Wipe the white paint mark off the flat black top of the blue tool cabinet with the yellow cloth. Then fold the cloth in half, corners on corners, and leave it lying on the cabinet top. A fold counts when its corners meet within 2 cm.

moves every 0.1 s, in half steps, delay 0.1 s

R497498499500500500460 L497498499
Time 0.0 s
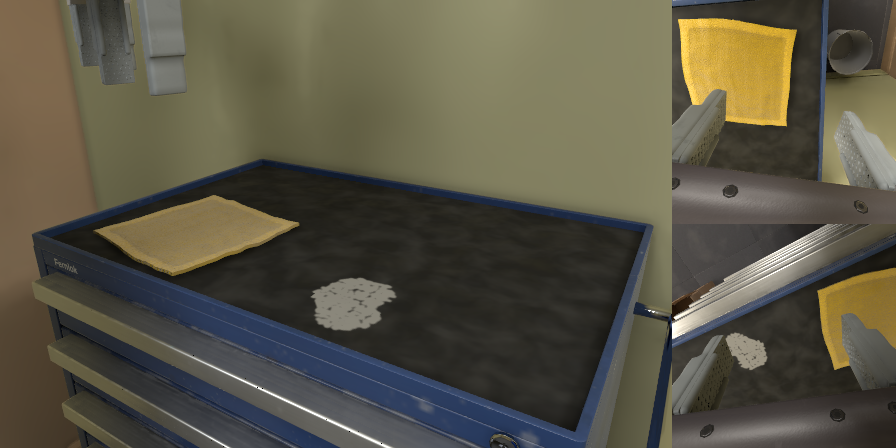C521 R456514369500600500433500575094e423402342 L428514423501600501433500575094e381407408

R501506511500498500460
R508520527500498500460
R516538550500496500475
R524556569500492500500
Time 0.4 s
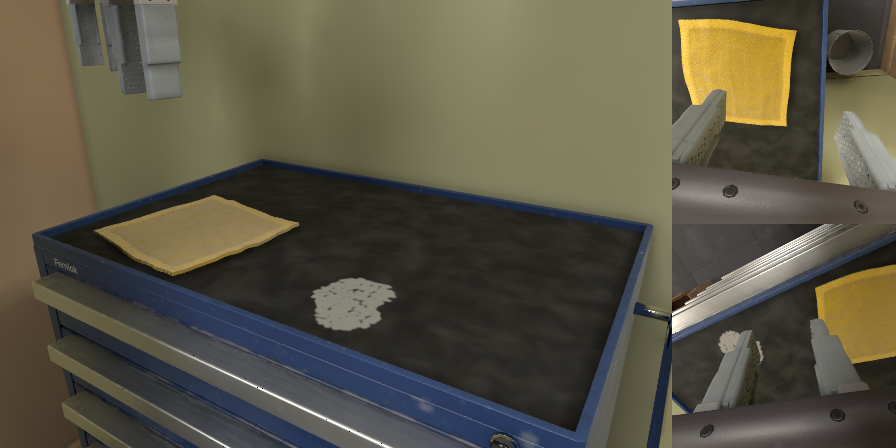C521 R458518375499600500432500573030e427405348 L428514423501600501433500575094e381407408

R526568577502492499500
R526576577502492499500
R523580572501494497500
R522584565501494497500
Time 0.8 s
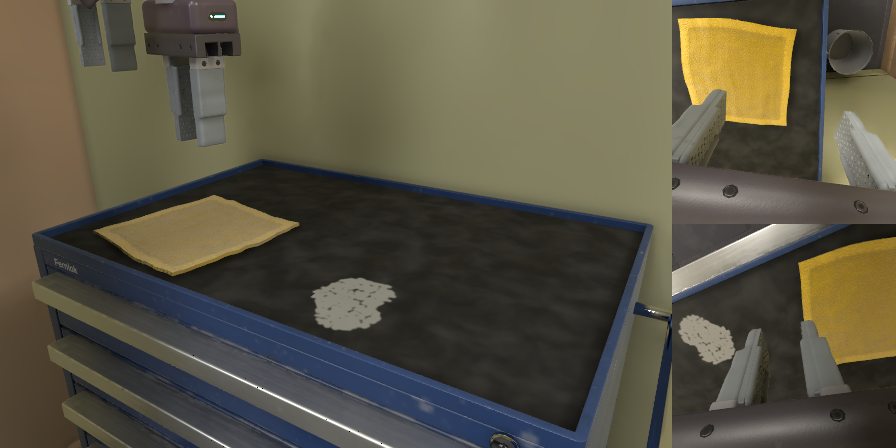C521 R464534391499600499428500570030e437419362 L428514424500600501433500575094e381407408

R520584558504496498500
R515582549504496498500
R510566535
R507544521502498499500
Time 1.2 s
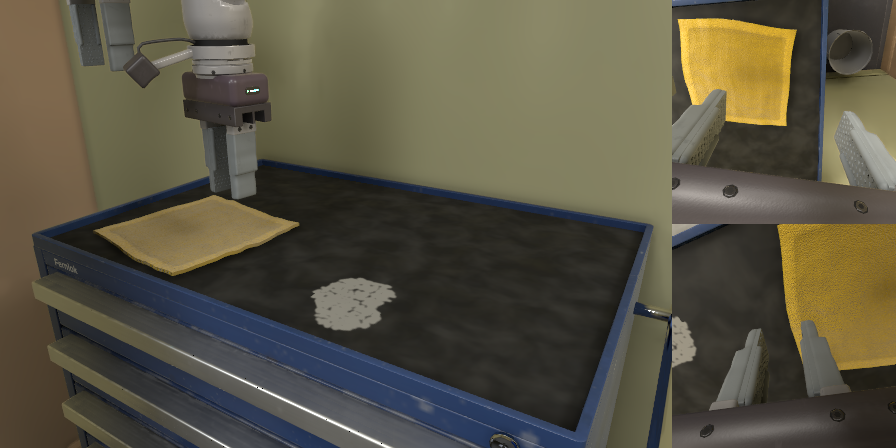C521 R468550401500600499426500568030e443435372 L428514423501600501433500575094e381407408

R503520510
R499506503
hold
hold
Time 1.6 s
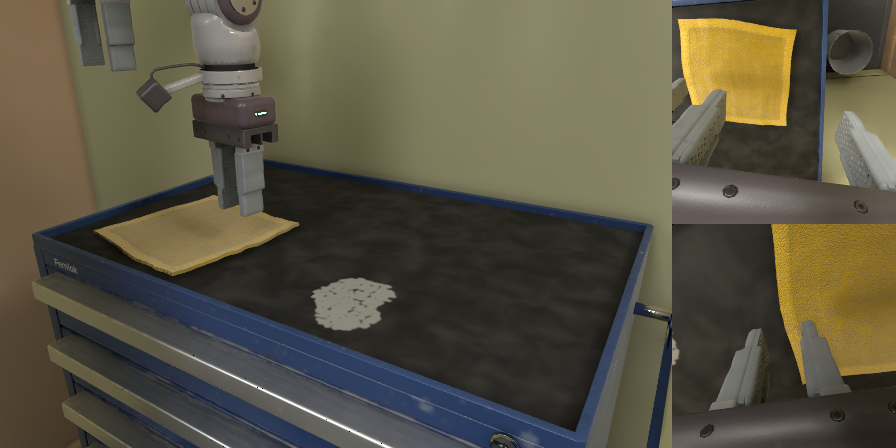C521 R468553402500600500426500567030e444438374 L428514423500600501433500575094e381407408

hold
hold
hold
R497496499
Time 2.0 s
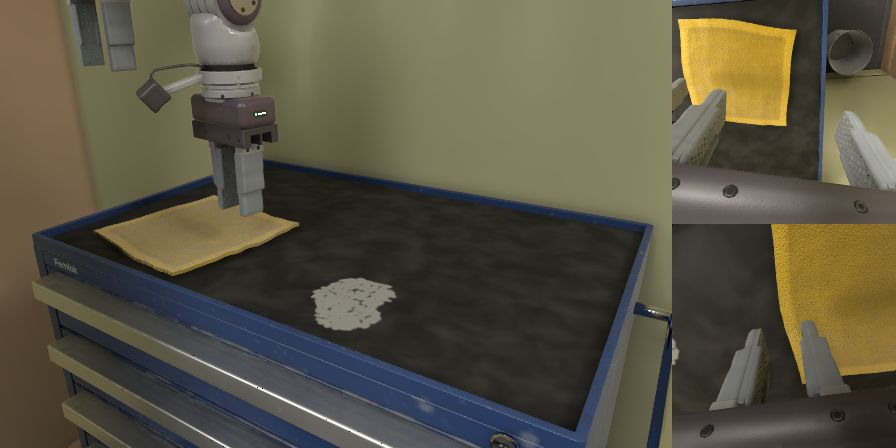C521 R468553402500600500426500567030e444438374 L428514423500600500433500575094e381407408

hold
hold
hold
R497510499
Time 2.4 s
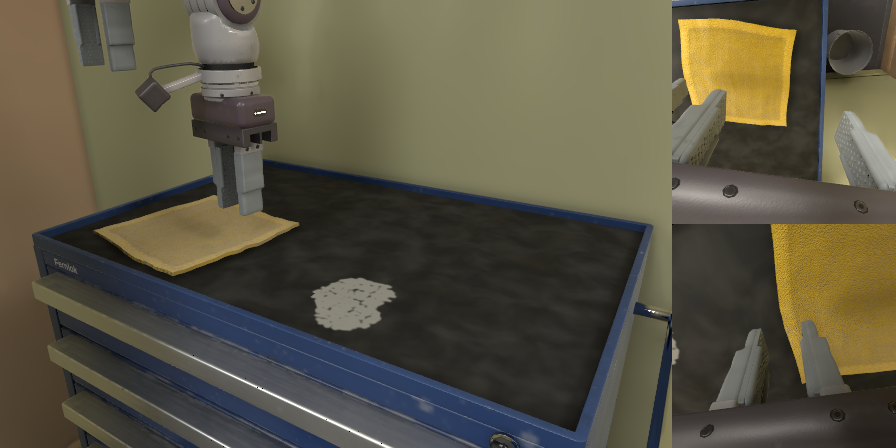C521 R468553402500600500426500567030e444437374 L428514423500600500433500575094e381407408

R497528499
R498542501
R498546501
R496540502
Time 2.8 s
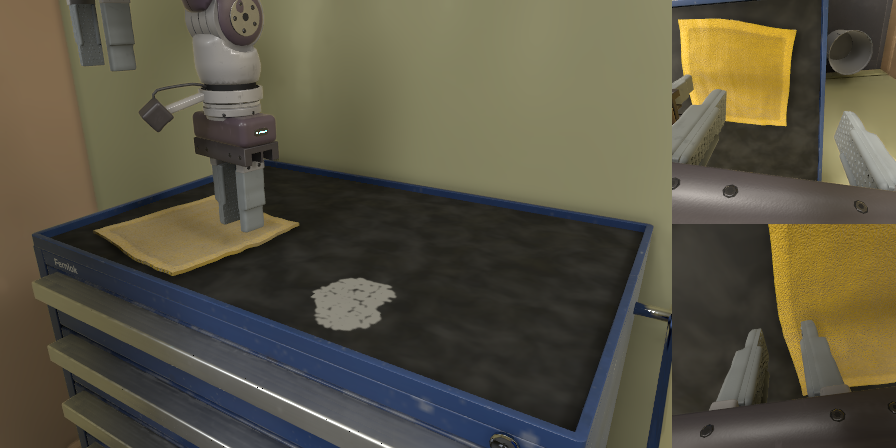C521 R468560403500600500426500567030e445442375 L428514423500600500433500575094e381407408

R496528500
R497516499
R499508498
R499504498
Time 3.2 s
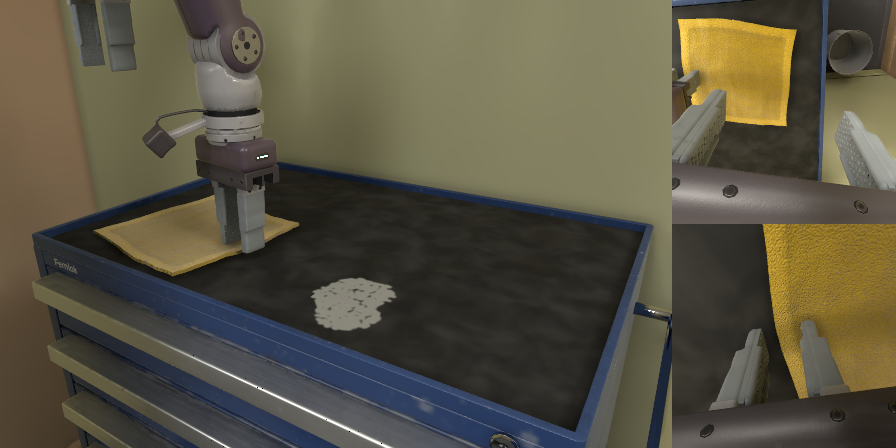C521 R468566403500600500426500567030e446448377 L428514423500600500433500575094e381407408

R497504499
R497504499
R497504499
hold
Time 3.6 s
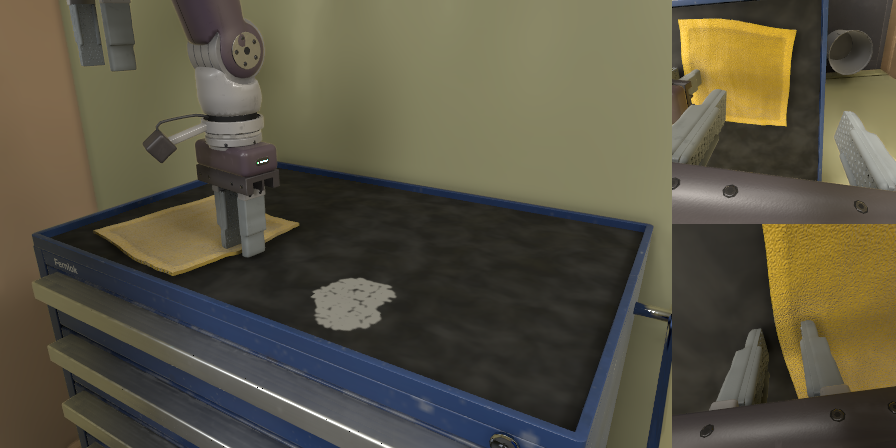C521 R468567403500600500426500567030e446448377 L428514423500600500433500575094e381407408

hold
R499500498499500498492
R499502498
hold
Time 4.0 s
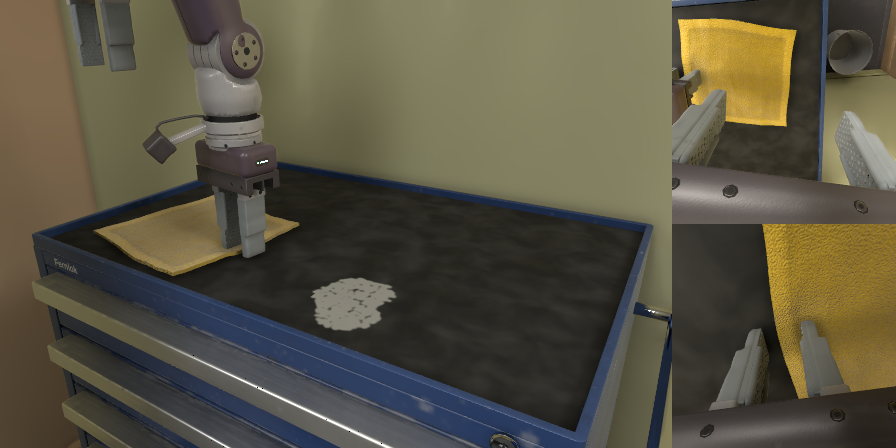C521 R468567403500600500426500567022e446449377 L428514423500600500433500575094e381407408

R497502499500500500492
hold
R499502498500500500494
hold
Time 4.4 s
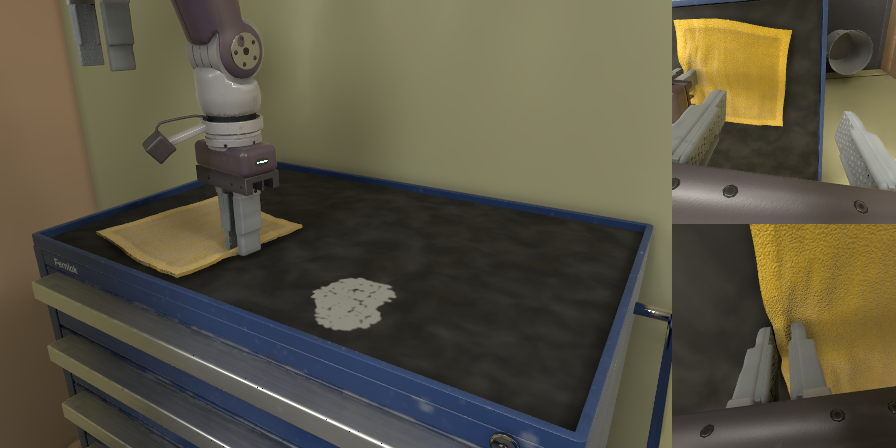C521 R468567403500600500426500567008e446449377 L428514423500600500433500575094e381407408

R499504498500500500497
hold
R498502496500500500497
hold
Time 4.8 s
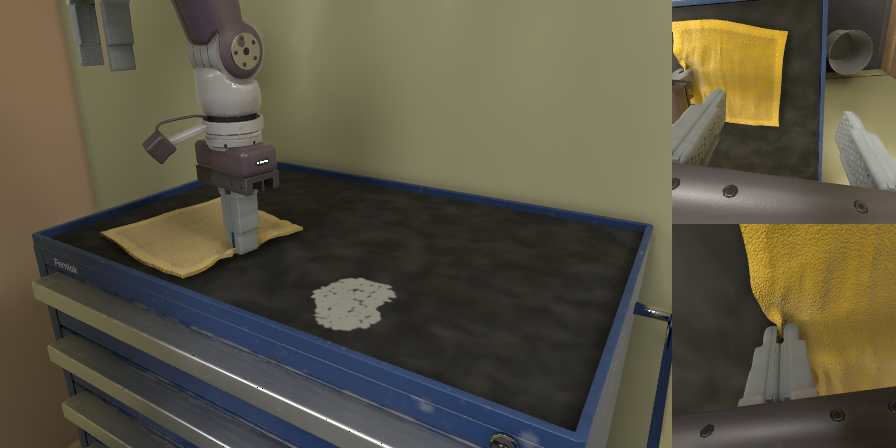C521 R468567403500600500426500567003e446449377 L428514423501600500433500575094e381407408

hold
R498504496
hold
hold
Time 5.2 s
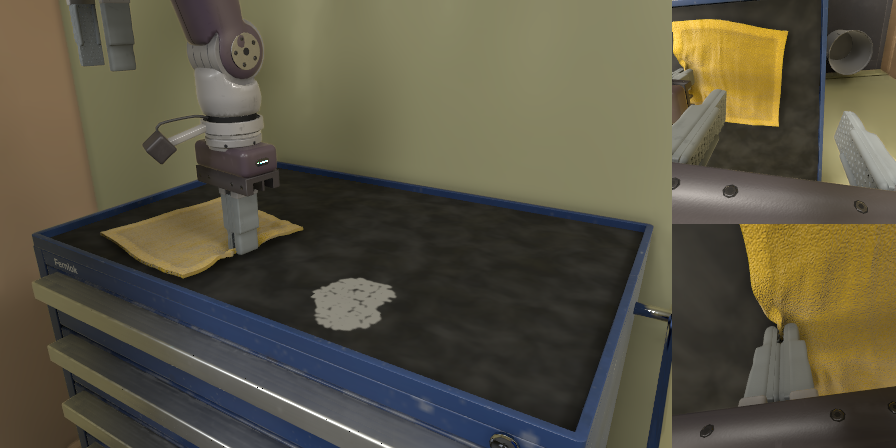C521 R468567403500600500426500567003e446449377 L428514423501600500433500575094e381407408

hold
hold
hold
R498502496
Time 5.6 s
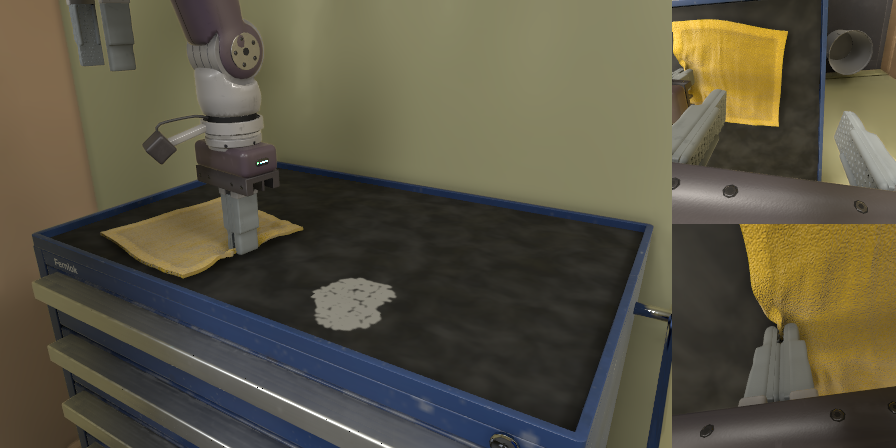C521 R468567403500600500426500567003e446449377 L428514423501600500433500575094e381407408

hold
hold
R505486488
R512470480500498500500
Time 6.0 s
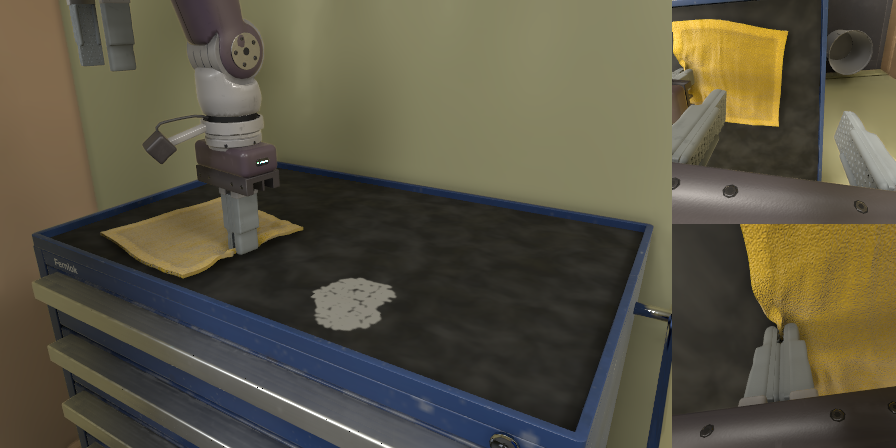C521 R469566402500600500426500567003e447448376 L428514424500600500433500575094e381407408

R522452465500494500500
R533440455499492498500
R540440449497492499500
R547446445498490501500
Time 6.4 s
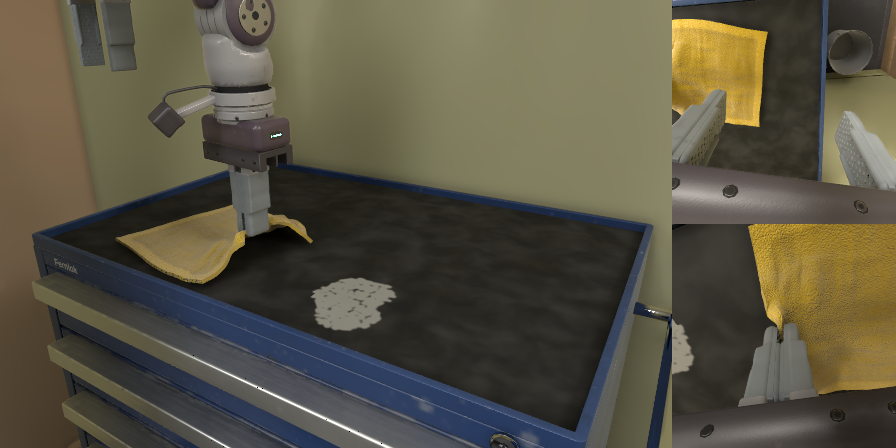C521 R475555394501600501423500564003e449438369 L428514423500600500433500575094e381407408

R554460441498490501500
R562472442499490498500
R568482445499490498500
R572488448497492499500
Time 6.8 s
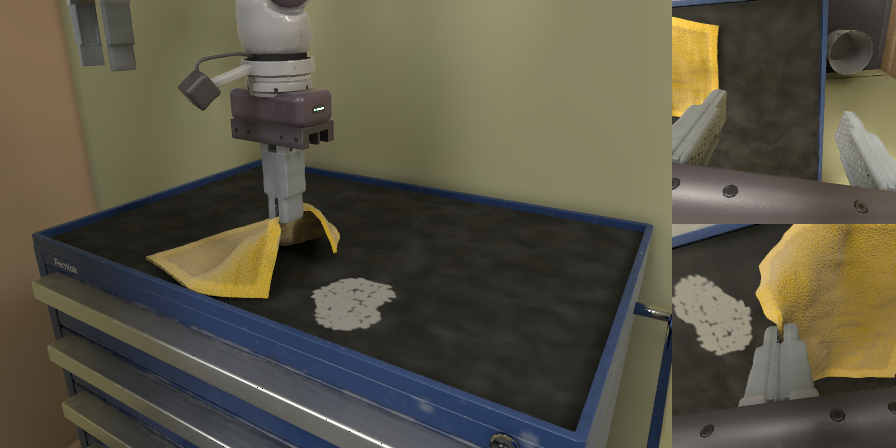C521 R488549382500600501418500558003e454435359 L428514423500600500433500575094e381407408

R575496455497494499500
R578500460499494498500
R578510464
R574520464
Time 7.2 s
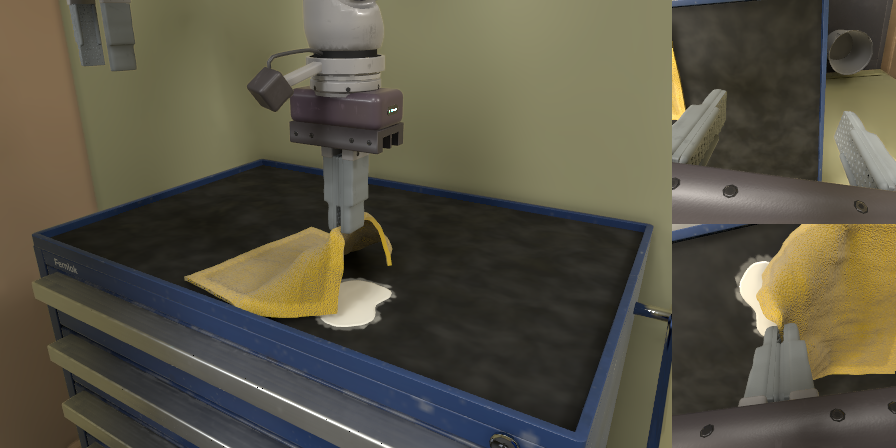C521 R504549373499600500416500555003e462440353 L428514423501600500433500575094e381407408

R559530470
R544538476
R532542483
R524542485
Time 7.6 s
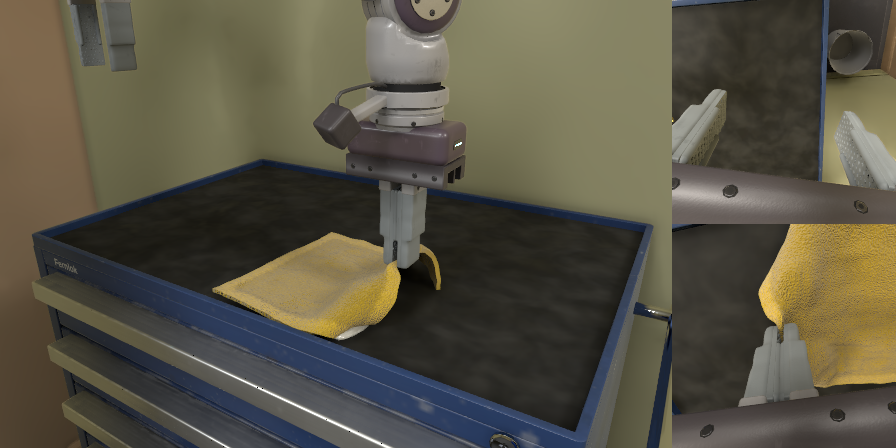C521 R514556368500600500416500555003e467449350 L428514423500600501433500575094e381407408

R519538485
R517530486
R515518490
R508510493
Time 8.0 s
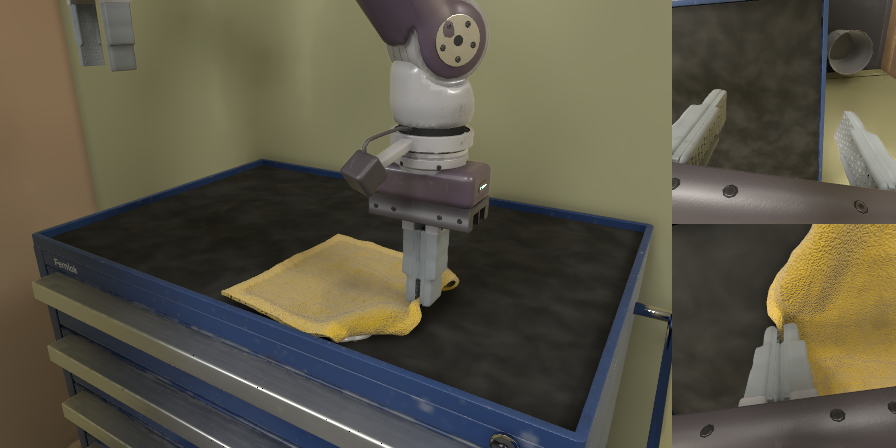C521 R519564365500600500416500555003e471459348 L428514423500600501433500575094e381407408

hold
R497500499
hold
hold
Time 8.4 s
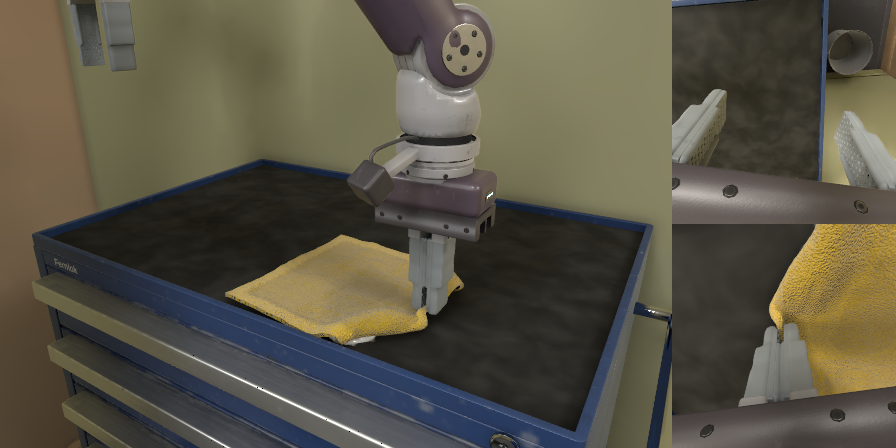C521 R520565365500600500416500555003e471460347 L428514423500600501433500575094e381407408

hold
hold
hold
R496496500
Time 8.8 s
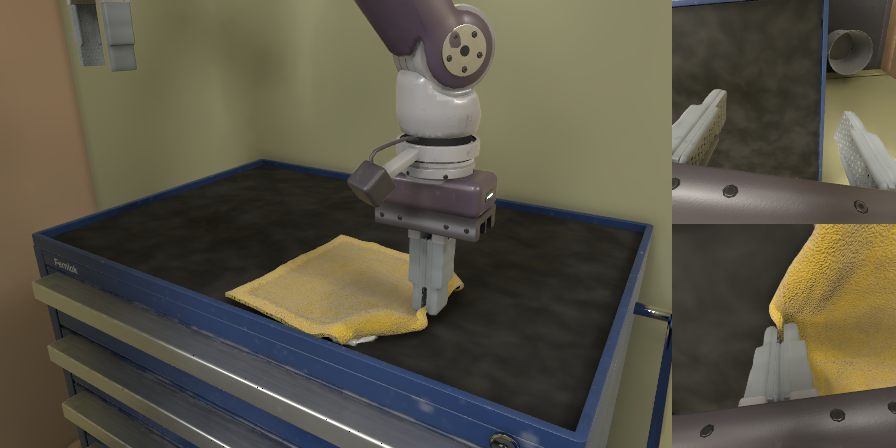C521 R520565365500600500416500555003e472460347 L428514423500600501433500575094e381407408

hold
hold
hold
hold
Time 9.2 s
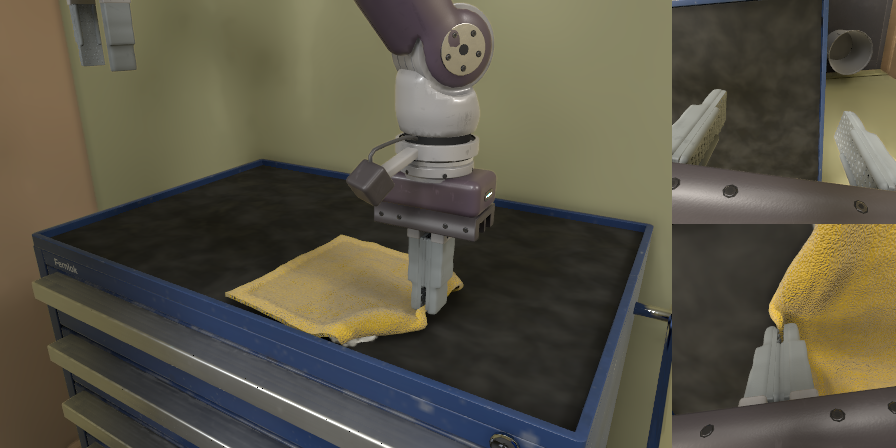C521 R520564365500600500416500555003e471460347 L428514423500600501433500575094e381407408

hold
hold
hold
R496498502500500500540
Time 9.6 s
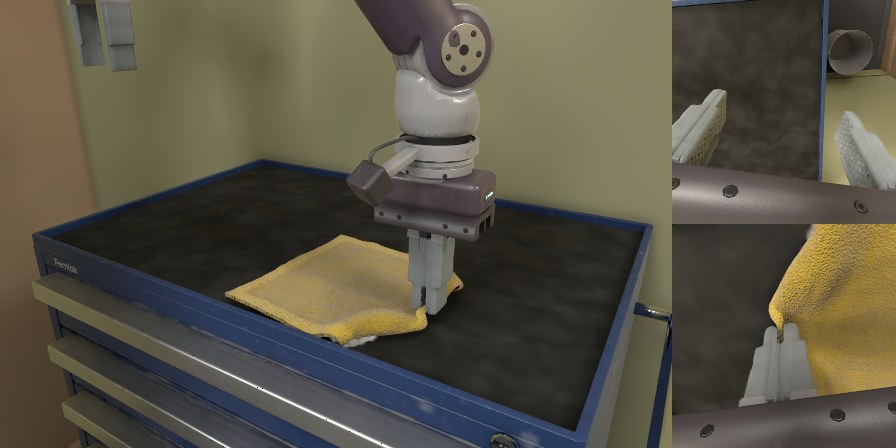C521 R520564365500600500416500555003e471460347 L428514423500600501433500575094e381407408

R496498502500500500540
R497498499500500500540
R497496499500500500540
R497496499500500500529
